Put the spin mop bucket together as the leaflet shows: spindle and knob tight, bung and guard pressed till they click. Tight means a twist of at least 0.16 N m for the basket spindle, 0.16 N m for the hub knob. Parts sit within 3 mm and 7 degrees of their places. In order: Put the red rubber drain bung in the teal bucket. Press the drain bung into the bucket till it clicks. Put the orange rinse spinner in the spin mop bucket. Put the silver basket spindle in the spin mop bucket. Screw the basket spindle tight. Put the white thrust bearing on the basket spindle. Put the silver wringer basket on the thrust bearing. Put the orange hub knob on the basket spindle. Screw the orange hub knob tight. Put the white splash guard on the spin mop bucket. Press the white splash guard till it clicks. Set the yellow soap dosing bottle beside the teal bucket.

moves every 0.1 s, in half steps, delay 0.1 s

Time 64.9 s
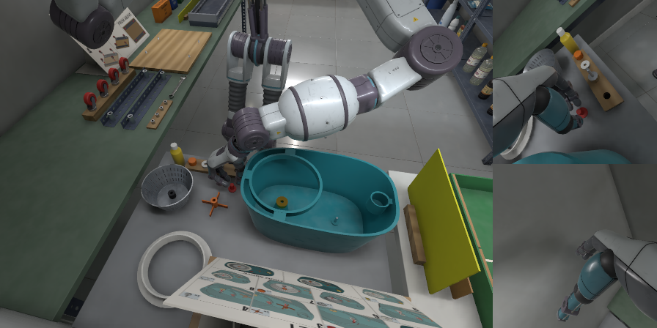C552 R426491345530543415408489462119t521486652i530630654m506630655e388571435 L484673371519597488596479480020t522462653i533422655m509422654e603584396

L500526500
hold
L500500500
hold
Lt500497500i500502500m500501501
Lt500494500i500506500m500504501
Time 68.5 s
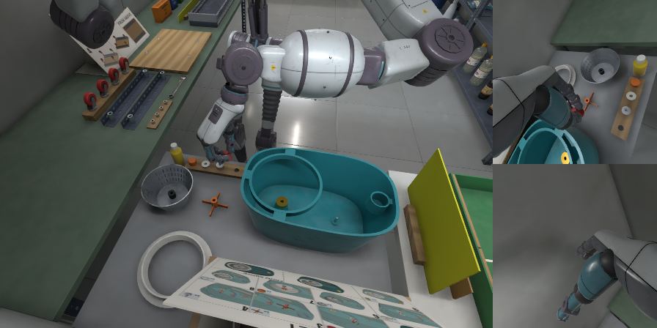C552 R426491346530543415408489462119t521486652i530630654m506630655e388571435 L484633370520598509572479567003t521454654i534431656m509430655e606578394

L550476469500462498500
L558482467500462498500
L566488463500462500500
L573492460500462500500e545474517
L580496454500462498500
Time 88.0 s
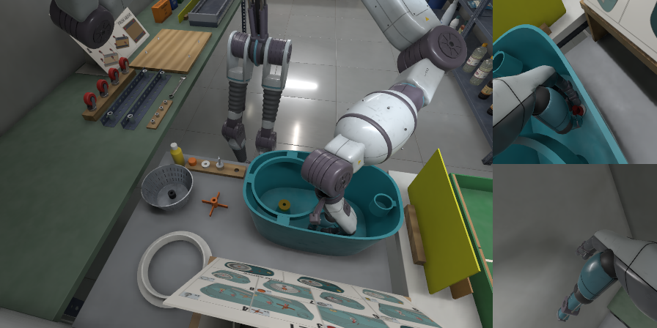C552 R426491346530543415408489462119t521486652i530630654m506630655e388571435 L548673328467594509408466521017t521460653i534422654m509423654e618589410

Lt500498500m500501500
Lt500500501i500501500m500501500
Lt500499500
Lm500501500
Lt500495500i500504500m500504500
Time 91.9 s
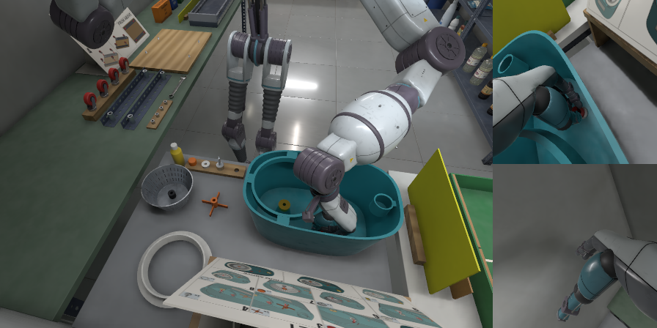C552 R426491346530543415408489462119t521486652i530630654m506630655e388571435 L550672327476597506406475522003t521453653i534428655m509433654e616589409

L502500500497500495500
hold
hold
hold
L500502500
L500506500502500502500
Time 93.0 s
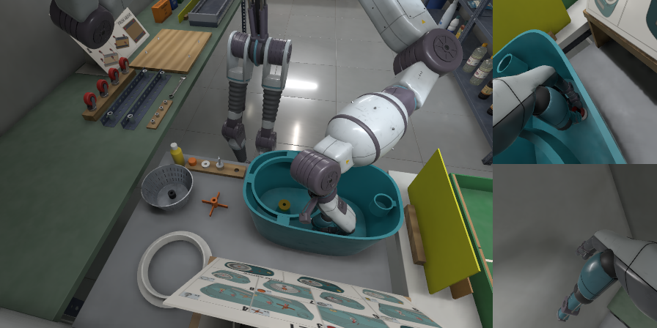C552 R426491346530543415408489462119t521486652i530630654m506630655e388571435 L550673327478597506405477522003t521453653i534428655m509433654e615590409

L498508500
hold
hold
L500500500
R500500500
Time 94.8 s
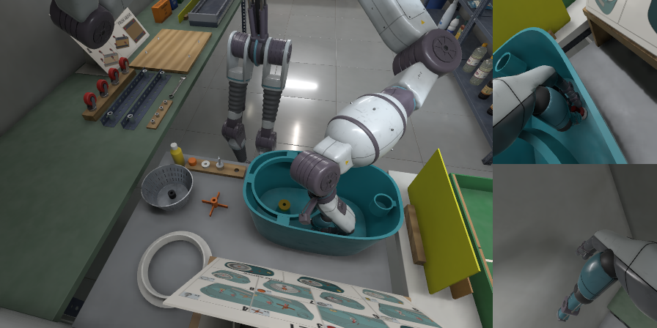C552 R426491346530543415408489462119t521486652i530630654m506630655e388571435 L550674327478597506405477522007t521455653i535425655m509431654e615590409

Li499497500
Li499501500m500498500
hold
Lt500501500i500502500m500502500
hold
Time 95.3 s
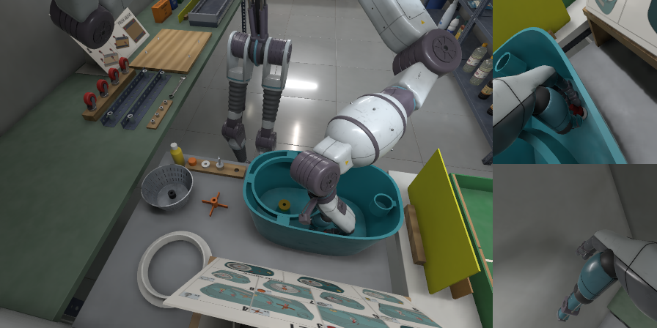C552 R426491346530543415408489462119t521486652i530630654m506630655e388571435 L550674327478597506405477522018t521460653i534422654m509421654e615590409

hold
hold
L500500500500500502500
L498500500501500504500
L498498500501500506500
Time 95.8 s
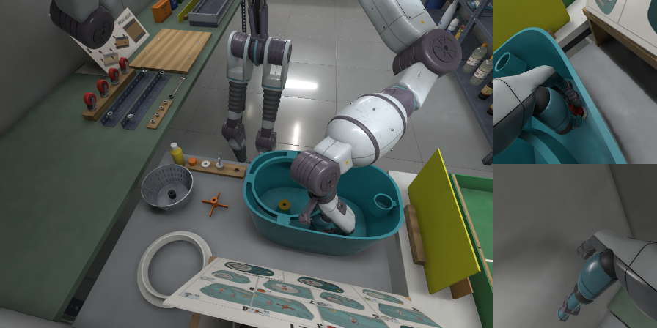C552 R426491346530543415408489462119t521486652i530630654m506630655e388571435 L550674327478597506405477522018t521461653i534422654m509422654e615590409

L498498498501500506500
L498498498501500506500
L498498500501500506500
L498498500501500506500
L498500500502500508500
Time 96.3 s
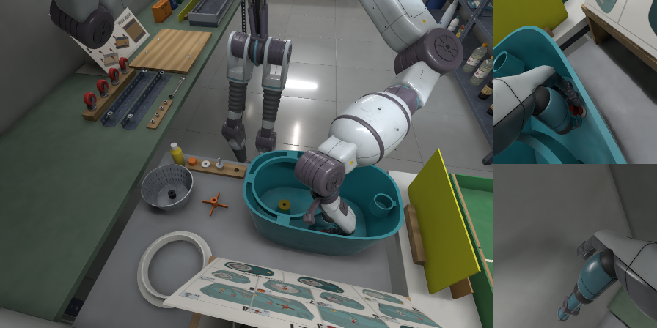C552 R426491346530543415408489462119t521486652i530630654m506630655e388571435 L549674327472596507407471522018t521461653i534422654m509422654e616590410

L498500500502500508500
L500498500501500506500
L498498498501500506500
L498500498501500506500
L498500500501500506500
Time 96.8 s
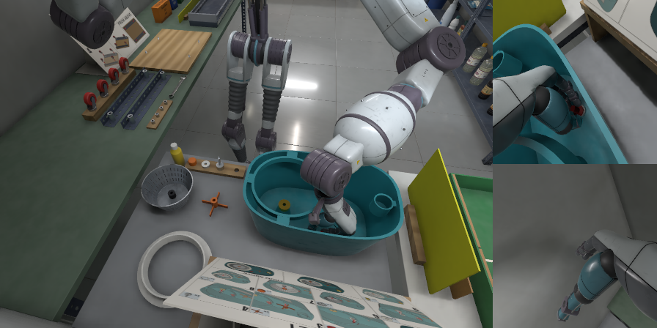C552 R426491346530543415408489462119t521486652i530630654m506630655e388571435 L548673327466594508409465521018t521461653i534422654m509422654e618590411

L500500500501500506500
L500500500
Li500501500
hold
hold
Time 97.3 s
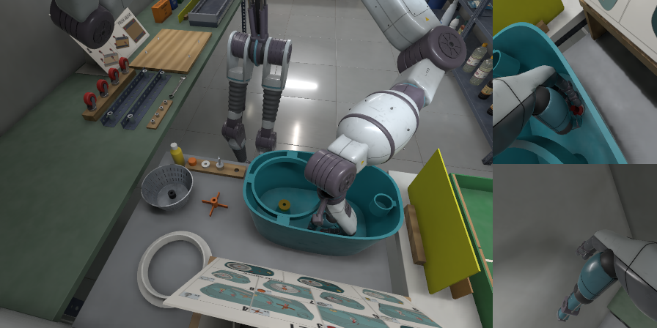C552 R426491346530543415408489462119t521486652i530630654m506630655e388571435 L548673327464593509410463521018t521461653i534422655m509422654e618589411

L500496500500500498500t500498500i500502500m500502500
L500494500t501498500m500501500
L500496500499500496500
L502500500499500496500t501498500i500501500m500501500
L500500500499500496500t500501500
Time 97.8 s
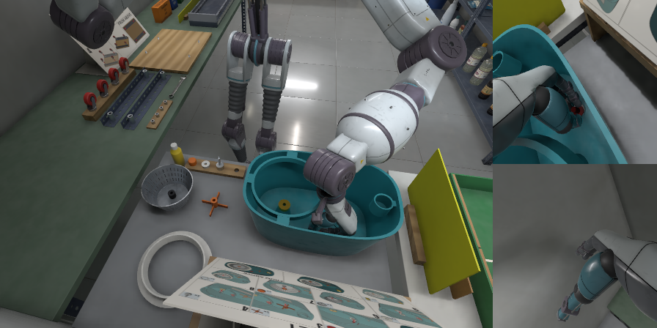C552 R426491346530543415408489462119t521486652i530630654m506630655e388571435 L548673327466594508409465521015t522459653i534424655m509424654e618589411

L500500500499500496500t500499500i500501500
L500500500499500496500t500498500i500502500
L502502500499500496500t500501500i500501500
L502500500499500496500t500501501i500499500
L500500500499500496500
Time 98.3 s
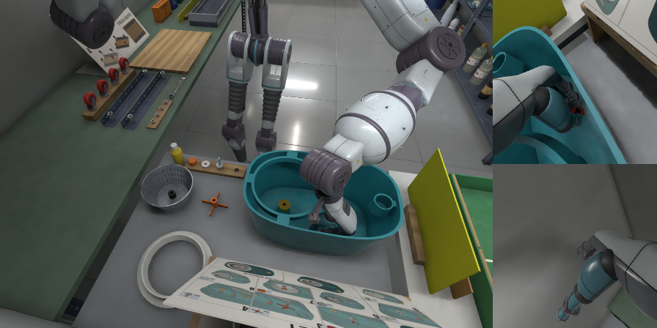C552 R426491346530543415408489462119t521486652i530630654m506630655e388571435 L548673327468595508408468521012t522458653i534426655m509424654e617590410

L500500500499500496500
L500500500499500494500
L502500500
L500500498499500496500
hold
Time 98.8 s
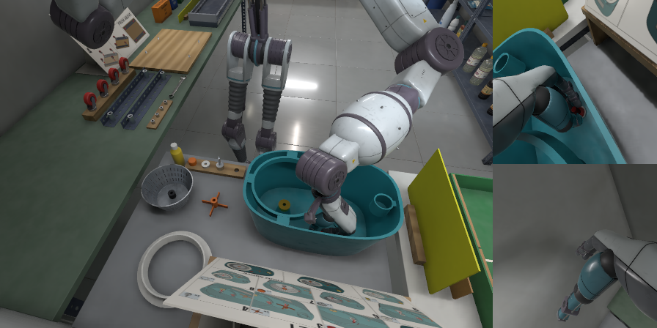C552 R426491346530543415408489462119t521486652i530630654m506630655e388571435 L549673327472596507407472522014t522459654i534425655m509424654e616590410

L500500500
hold
hold
hold
Lt500497500i500502500m500501501
Lt500494500i500505500m500504501
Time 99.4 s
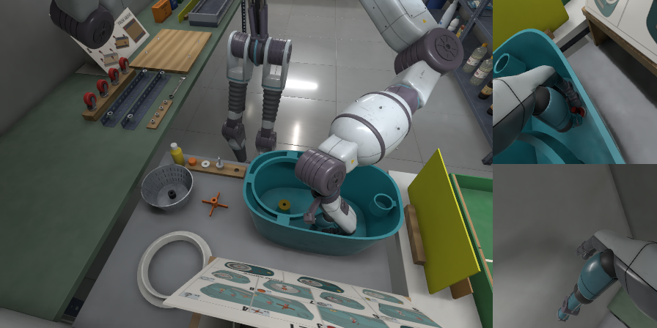C552 R426491346530543415408489462119t521486652i530630654m506630655e388571435 L549673327473596507406473522014t522459654i534425655m509424654e616590410

Lt500494499i500505500m500505500
Lt500494500i500505500m500506500
Lt500499500i500506500m500506500
Lt500499499i499501499m500501499
Lt500496498i499501499m500501498
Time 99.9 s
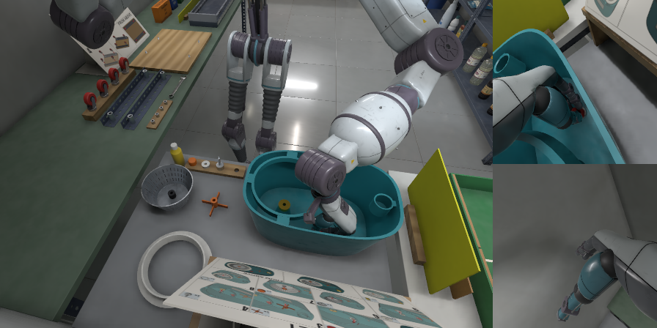C552 R426491346530543415408489462119t521486652i530630654m506630655e388571435 L549673327473596506406473522004t522455654i534431655m509430656e616590410

hold
hold
hold
L500496500
L500494500500500498500
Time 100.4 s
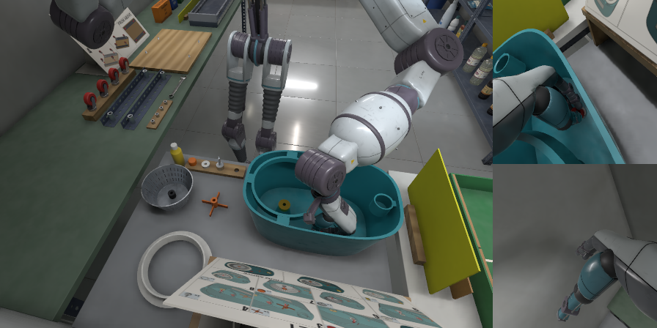C552 R426491346530543415408489462119t521486652i530630654m506630655e388571435 L549673327473596507406473522004t522454653i534430655m509429654e616590410

L500494500499500496500
L500498502499500496500
L500500502499500496500
L502502502499500496500
L502502500499500496500
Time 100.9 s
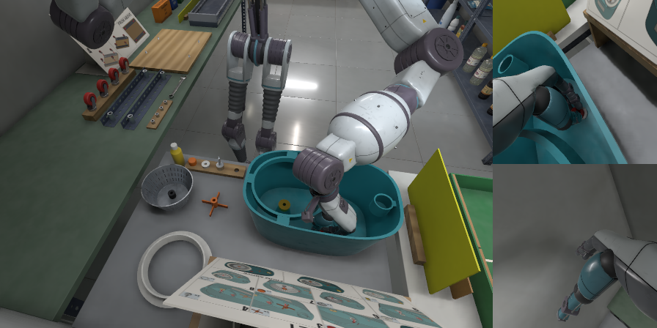C552 R426491346530543415408489462119t521486652i530630654m506630655e388571435 L549672327476597506406475522004t522454653i534430655m509429654e616590409

L502500500499500496500
hold
L500500502
hold
hold
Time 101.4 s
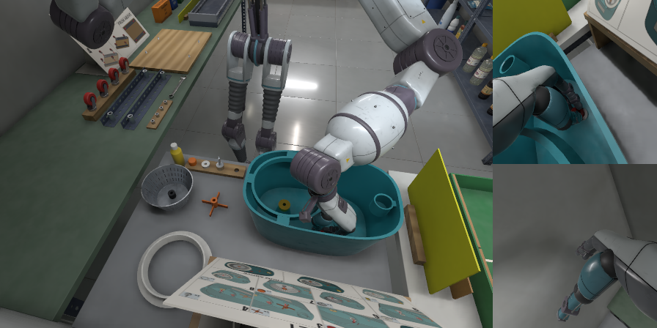C552 R426491346530543415408489462119t521486652i530630654m506630655e388571435 L550672327478597505405478522004t522454653i534430655m509429654e615590409

hold
L500500498500502498500
hold
L500500498500502498500
L500500500500502498500
L500500500500502498500
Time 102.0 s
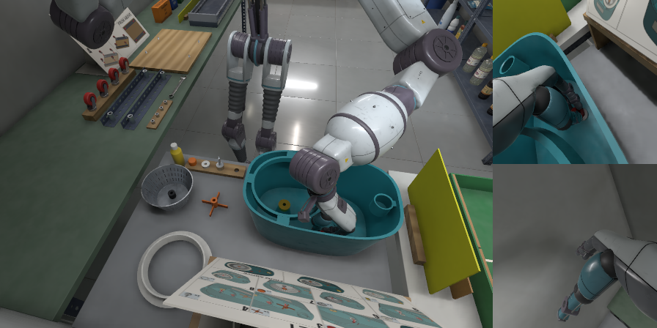C552 R426491346530543415408489462119t521486652i530630654m506630655e388571435 L550672327480598505405479523004t522454653i534430655m509429654e615590409

L500500500500502498500
L500500498500502498500
L500500498502502498500
L500500500502502498500
L500500500500502498500
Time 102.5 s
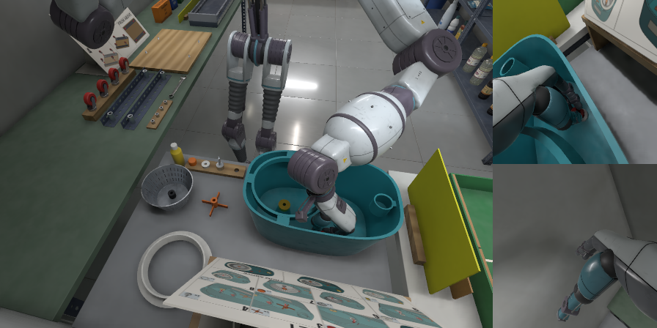C552 R426491346530543415408489462119t521486652i530630654m506630655e388571435 L550672327481598506405481525004t522454653i534430655m509429654e614590408

L500500498500502498500
L500500498500502498500
L500500498500504498500
hold
L500502500
